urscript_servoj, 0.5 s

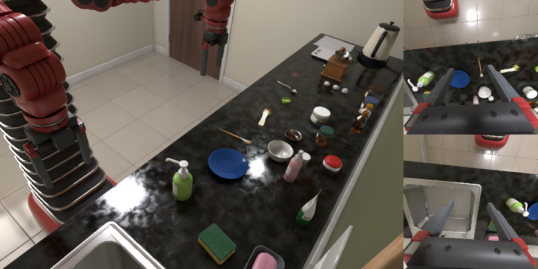R joints 45 36 -25 4 14 -39 10, 674 -230 292, 0 0 -100, 0 100 0, 80. L joints 71 36 -31 5 19 -39 0, 618 356 291, 0 0 -100, 0 100 0, 80. Torso joints 809. Camera 1111 -379 774, -42 61 -67, 78 62 8
servoj([0.7867, 0.6207, -0.4284, 0.0785, 0.2495, -0.6879, 0.1685]) # right
rq_move(0) # right
servoj([1.2337, 0.6359, -0.5466, 0.0873, 0.3389, -0.6845, -0.0028]) # left
rq_move(0) # left
set_torso([0.809])

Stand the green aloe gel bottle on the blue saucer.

servoj([0.7894, 0.6210, -0.4303, 0.0770, 0.2500, -0.6859, 0.1689]) # right
servoj([1.2363, 0.6364, -0.5486, 0.0852, 0.3396, -0.6817, -0.0029]) # left
set_torso([0.755])
